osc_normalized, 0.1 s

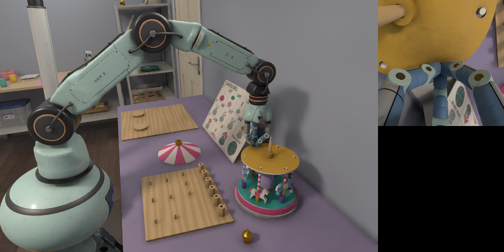R 607 -64 186, 0 0 -100, -63 78 0, 0, tips 0 -8 147, 6 4 147, -7 3 148. Base. Camera 198 -738 616, 22 88 -42, 96 -27 -5

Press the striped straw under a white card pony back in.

[0.000, 0.001, -0.018, 0.000, 0.000, 0.000, 1.00, 0.000, 0.000, 0.000, 0.000, 0.000, 0.000, 0.000, 0.000, 0.000, 0.000, 0.000, 0.000]
